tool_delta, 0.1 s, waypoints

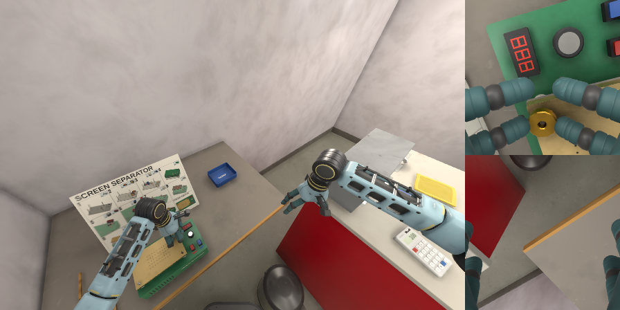R 257 521 283, 0 100 0, -100 0 0, 112, tips 19 -66 131, 19 66 131, -19 66 131, -19 -66 131. L -226 677 254, 15 99 6, 35 1 -94, 12, tips 18 14 108, 19 -13 107, -19 -17 109, -19 17 109. Base. Head 0 43. Camera 776, 0 68 73, 100 0 0

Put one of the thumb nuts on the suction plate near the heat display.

R500500500500500500500t500500500i500500500m500500500r500500500 L499507499493500542499i500501500m500505497r500495497 B500501500 E499499
